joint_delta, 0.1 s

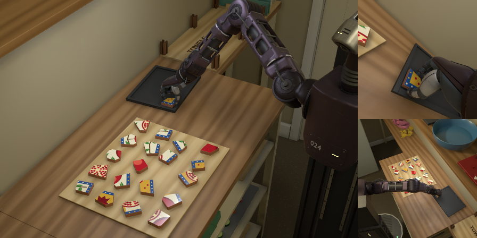R joints 42 124 -109 98 28 -16 119, 72 -662 30, 0 0 -100, 21 -98 0, 22, tips 14 15 105, 13 62 106, 5 38 53, -8 36 47, -19 35 43. Torso joints 654. Base. Camera 1179 465 1138, -57 -56 -60, -70 71 1

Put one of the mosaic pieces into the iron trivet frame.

R504500499506497493501485t501512498i501487498m500500500r500500500l500500500 B500500500
